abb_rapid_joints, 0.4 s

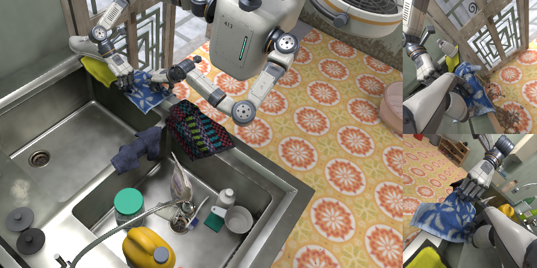R joints 72 79 -94 88 136 -68 -100, 355 -300 263, 1 13 -99, 1 99 13, 0, tips 14 41 124, 19 55 126, 4 53 126, -13 47 122, -28 49 109. L joints 58 6 -82 104 58 -63 2, 278 -170 267, 0 -1 -100, 2 100 -1, 30, tips 15 -25 124, 21 -69 125, 4 -70 125, -12 -70 122, -27 -72 110. Torso joints 514. Camera 989 425 1232, -53 -28 -80, -60 79 12
T_ROB_R: MoveAbsJ [71.8,79.3,-94.1,87.6,135.6,-67.5,-100.0], vmax, fine, tool0;
T_ROB_R: g_MoveTo 0.0;
T_ROB_R: Set_thumb [13.7,41.2,124.4];
T_ROB_R: Set_index [19.4,55.2,126.1];
T_ROB_R: Set_middle [4.2,53.2,126.3];
T_ROB_R: Set_ring [-12.6,47.3,122.0];
T_ROB_R: Set_little [-27.8,49.0,109.3];
T_ROB_L: MoveAbsJ [58.1,6.2,-82.5,104.1,58.4,-62.9,1.8], vmax, fine, tool0;
T_ROB_L: g_MoveTo 29.6;
T_ROB_L: Set_thumb [14.9,-24.9,124.3];
T_ROB_L: Set_index [20.9,-69.4,125.2];
T_ROB_L: Set_middle [4.2,-69.7,125.0];
T_ROB_L: Set_ring [-12.4,-69.8,121.7];
T_ROB_L: Set_little [-27.2,-72.4,109.5];
Set_torso [514.5];

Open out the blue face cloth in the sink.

T_ROB_R: MoveAbsJ [71.9,79.7,-93.7,86.0,135.9,-69.3,-101.0], vmax, fine, tool0;
T_ROB_R: Set_thumb [18.8,73.9,107.6];
T_ROB_R: Set_index [19.7,34.9,117.1];
T_ROB_R: Set_middle [5.0,41.5,120.1];
T_ROB_R: Set_little [-27.7,49.0,109.3];
T_ROB_L: MoveAbsJ [57.3,6.9,-83.2,107.0,56.6,-63.6,4.1], vmax, fine, tool0;
T_ROB_L: g_MoveTo 30.6;
T_ROB_L: Set_thumb [15.2,-24.8,124.4];
T_ROB_L: Set_index [20.9,-69.2,125.3];
T_ROB_L: Set_middle [4.2,-70.5,125.1];
T_ROB_L: Set_ring [-12.4,-69.7,121.7];
T_ROB_L: Set_little [-27.2,-72.2,109.5];
